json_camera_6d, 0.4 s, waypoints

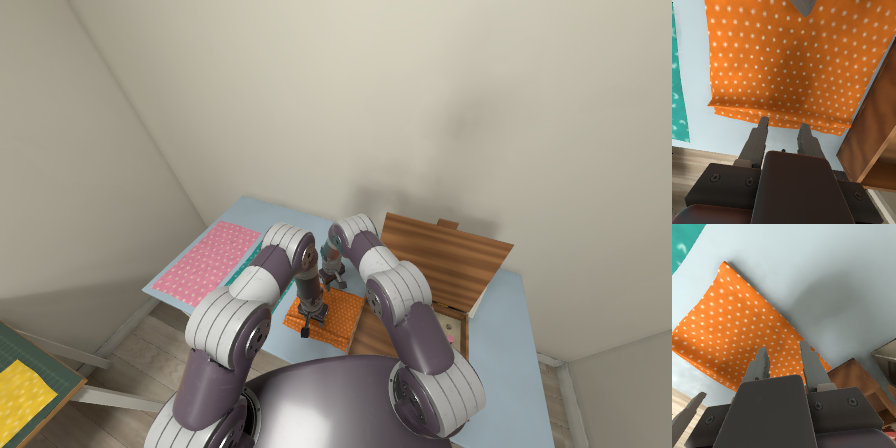R -15 252 939, 0 69 72, 79 -44 43, 45. L -77 357 834, 0 68 73, 93 27 -25, 43. Base. Camera 933, 0 -69 -73
{"right": {"position": [-0.015, 0.252, 0.939], "rotation": [-0.614, -0.567, 0.549, 0.789, -0.443, 0.425], "gripper": 0.045}, "left": {"position": [-0.077, 0.357, 0.834], "rotation": [0.368, -0.682, 0.632, 0.930, 0.271, -0.250], "gripper": 0.043}, "base": [0.000, 0.000, 0.000]}

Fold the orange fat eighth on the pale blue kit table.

{"right": {"position": [-0.016, 0.252, 0.941], "rotation": [-0.813, -0.417, 0.407, 0.583, -0.585, 0.564], "gripper": 0.042}, "left": {"position": [-0.075, 0.355, 0.839], "rotation": [0.369, -0.682, 0.632, 0.930, 0.270, -0.251], "gripper": 0.040}, "base": [0.000, 0.000, 0.000]}
